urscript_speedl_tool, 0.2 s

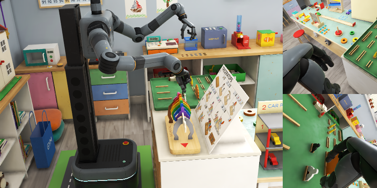R 214 721 1700, 31 95 -5, 32 -6 94, 21, tips 17 20 124, 26 72 125, 6 44 75, -13 40 67. L 295 559 2235, -22 95 -24, -92 -12 36, 42, tips 17 -17 124, 26 -76 125, 6 -76 124, -13 -40 66. Base. Camera 814, -2 40 92, 100 6 0

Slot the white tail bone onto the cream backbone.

speedl(in_tool([0.026, -0.005, 0.081, 0.00, 0.00, 0.00]), a=5) # right
rq_move(219) # right
set_thumb([0.000, 0.033, -0.001]) # right
set_index([-0.006, -0.039, -0.001]) # right
set_middle([0.000, 0.000, 0.000]) # right
set_ring([0.000, 0.000, 0.000]) # right
speedl(in_tool([0.000, 0.000, 0.000, 0.00, 0.00, 0.00]), a=5) # left
rq_move(143) # left
set_thumb([0.000, 0.000, 0.000]) # left
set_index([0.000, 0.000, 0.000]) # left
set_middle([0.000, 0.000, 0.000]) # left
set_ring([0.000, 0.000, 0.000]) # left
set_base([0.000, 0.000, 0.00])
